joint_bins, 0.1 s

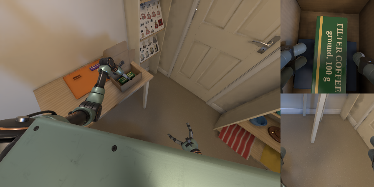R joints -53 21 118 87 -13 -12, 297 -222 -1, 78 37 -50, 56 -77 31, 126, tips 0 -75 146, 12 74 147, -12 74 147. L joints 27 12 78 29 -80 54, 650 261 73, 42 -28 -86, -56 -83 0, 73, tips 0 49 146, 12 -40 147, -12 -41 147. Torso joints 718. Base. Head 12 58. Camera 119 14 685, 52 11 -85, 21 -98 0

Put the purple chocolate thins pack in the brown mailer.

128 128 128 128 128 128 255 128 128 128 128 128 128 128 128 128 125 133 141 132 115 132 151 128 127 128 128 128 128 128 128 128 128 128 128 128 128 128
